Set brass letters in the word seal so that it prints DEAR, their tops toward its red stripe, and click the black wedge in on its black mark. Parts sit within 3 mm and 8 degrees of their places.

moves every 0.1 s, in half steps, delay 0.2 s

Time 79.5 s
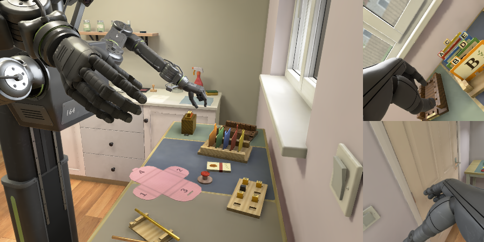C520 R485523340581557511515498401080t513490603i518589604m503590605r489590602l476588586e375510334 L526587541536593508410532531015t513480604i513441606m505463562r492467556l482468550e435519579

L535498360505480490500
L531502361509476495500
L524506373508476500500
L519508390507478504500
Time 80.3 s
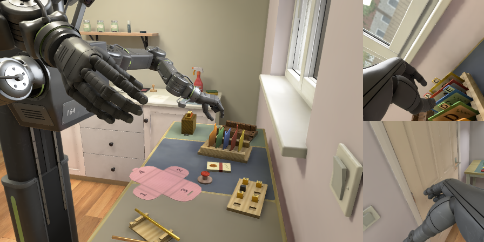C520 R486523340581557511515498401080t513490603i518589604m503590605r489590602l476588586e375510334 L537588501538591519408535516015t513480604i513441606m505463562r492467556l482468550e477541566

L516504455e565434438
L516506457501498504500e557450439
L524514442497502505500e555466435
L538522417491510505500e556490429
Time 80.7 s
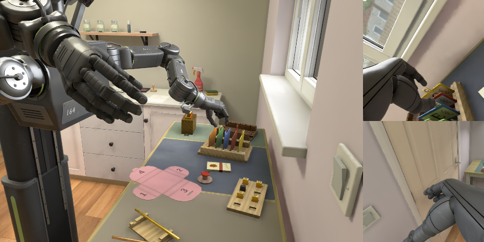C520 R485523339581557511515498401080t513490603i518589604m503590605r489590602l476588586e375511334 L540590492536591520407534514015t513480604i513441606m505463562r492467556l482468550e487533558

L550530397485520505500e552506430
L557536386478528505500
L560540388476532505500
L562542389475536506500
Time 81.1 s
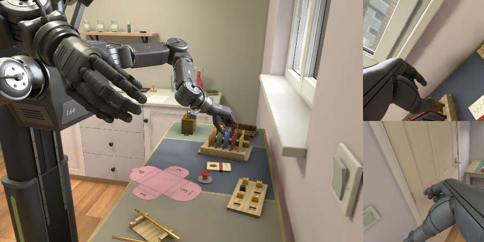C520 R485523339581557511515498401080t513490603i518589604m503590605r489590602l476588586e375511334 L545593481534593516407532516015t513480604i513441606m505463562r492467556l482468550e496530547

L560548390477534507500
L559554390480532508500e533532423
L551562399486526510500e532530413
L544568411491518513500
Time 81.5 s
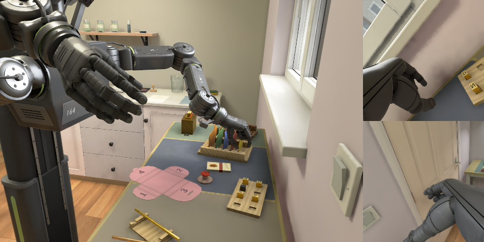C520 R485523339581557511515498401080t513490603i518589604m503590605r489590602l476588586e375511334 L556600462532595498409531529015t513480604i513441606m505463562r492467556l482468550e503534537

L530562434498512513500
L517554459502506514500
L509536481503504510500
L502520493
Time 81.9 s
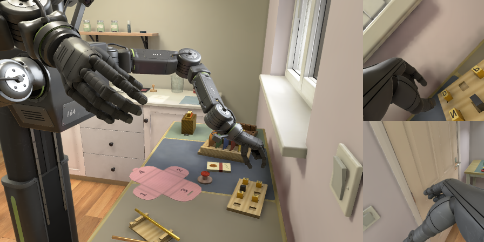C520 R486523339581557511515498401080t513490603i518589604m503590605r489590602l476588586e375511335 L564610447525596490411527538015t513480604i513441606m505463562r492467556l482468550e508539523

hold
hold
hold
L502512499506500513500
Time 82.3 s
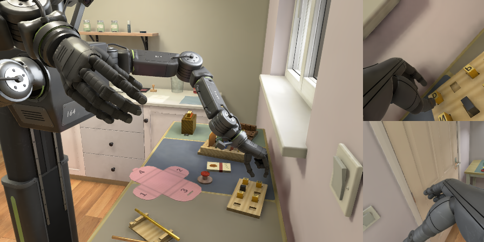C520 R485523339581557511515498401080t513490603i518589604m503590605r489590602l476588586e375511335 L565615444520598491411522539015t513480604i513441606m505463562r492467556l482468550e509541518

L505522496512500526500
L509528495514500533500
L507528496514498531500e504498451
L505520496509498522500
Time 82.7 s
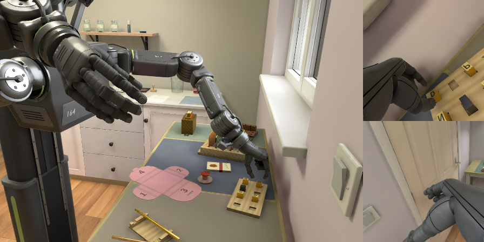C520 R485523339581557511515498401080t513490603i518589604m503590605r489590602l476588586e375511335 L565617444515599494410516540015t513480604i513441606m505463562r492467556l482468550e509540516

L500514500
hold
L497504503
hold
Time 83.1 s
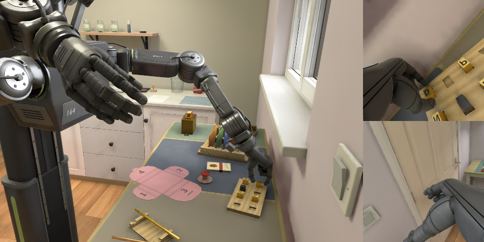C520 R486523339581557511515498401080t513490603i518589604m503590605r489590602l476588586e375511334 L566621443500600500408501540015t513480604i513441606m505463562r492467556l482468550e510540509

hold
hold
Lt500498500i500504500
Lt500495500i500506500
Li500506500
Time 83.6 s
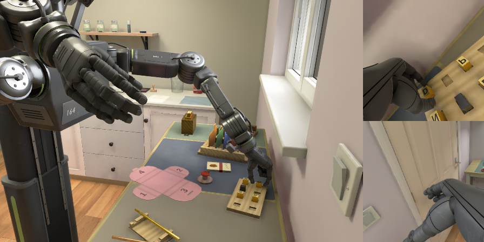C520 R485523339581557511515498401080t513490603i518589604m503590605r489590602l476588586e375511334 L566622443500600500408500540015t513480604i513441606m505463562r492467556l482468550e510540509

Lt500496500i500506500
Lt500496500i500507500
Lt500496500i500501499
Lt500499500i501505499
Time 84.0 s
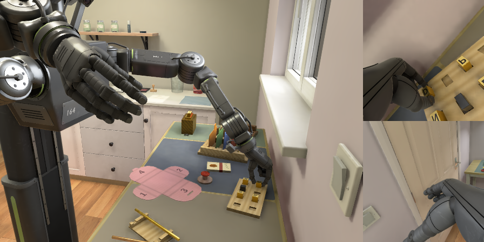C520 R485523339581557511515498401080t513490603i518589604m503590605r489590602l476588586e375511334 L566622443500600500408500540008t513475604i513447606m505463563r492467556l482468550e510540509

Lt500495498i501509497m500500499r500500499l500499499
Lt501493498i502511497m500500497r500500497l501500498
Lt501492498l501500498e502488487
Lm500500497r500500497l500500498e503472476
